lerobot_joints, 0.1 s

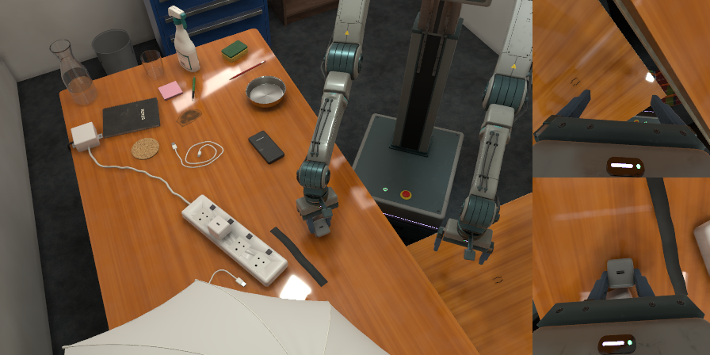R joints 49 -5 27 3 -69 -42, 766 -153 30, 12 11 -99, 71 -71 0, 43. L joints 43 0 40 0 -83 0, 725 240 35, 0 0 -100, 0 -100 0, 110. Torso joints 854. Camera 1492 95 1282, -53 -30 -79, -38 92 -9
{"right_j1.pos": 49.4, "right_j2.pos": -4.9, "right_j3.pos": 26.7, "right_j4.pos": 3.1, "right_j5.pos": -68.8, "right_j6.pos": -42.3, "right_grip.pos": 39, "left_j1.pos": 43.3, "left_j2.pos": 0.0, "left_j3.pos": 40.0, "left_j4.pos": -0.1, "left_j5.pos": -83.2, "left_j6.pos": 0.0, "left_grip.pos": 100, "t1.pos": 853.9}

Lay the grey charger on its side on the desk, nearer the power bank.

{"right_j1.pos": 48.7, "right_j2.pos": -4.9, "right_j3.pos": 29.0, "right_j4.pos": 3.0, "right_j5.pos": -70.4, "right_j6.pos": -42.5, "right_grip.pos": 30, "left_j1.pos": 43.3, "left_j2.pos": 0.0, "left_j3.pos": 40.0, "left_j4.pos": -0.1, "left_j5.pos": -83.2, "left_j6.pos": 0.0, "left_grip.pos": 100, "t1.pos": 853.8}
